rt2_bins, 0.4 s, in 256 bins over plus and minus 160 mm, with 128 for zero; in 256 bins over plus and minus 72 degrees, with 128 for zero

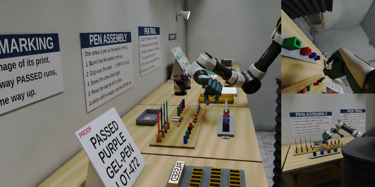R 469 -137 104, 48 56 -67, -47 81 34, 6, tips 15 31 124, 15 63 126, 6 43 74, -10 40 66, -21 39 59. Base. Camera 1095 922 394, -28 -94 -20, -95 30 -5

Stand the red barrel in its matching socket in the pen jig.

0 144 116 132 122 151 110 238 128 128 128 128 128 128 128 128 128 128 128 128 128 128 128 128 128 128
